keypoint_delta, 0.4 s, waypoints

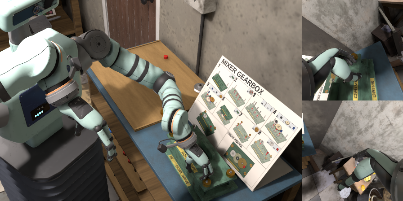R -119 536 486, 0 100 0, 80 0 -60, 81, tips 13 -10 103, 18 89 104, 3 90 105. L 146 910 691, 1 100 0, -84 1 54, 33, tips 13 -14 104, 20 -58 104, 4 -63 105. Base. Camera 1848, 0 65 76, 100 0 0

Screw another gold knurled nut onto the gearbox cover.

R503500501 L522503497493500504505501497t500500500i500488502m500498501 B500500500
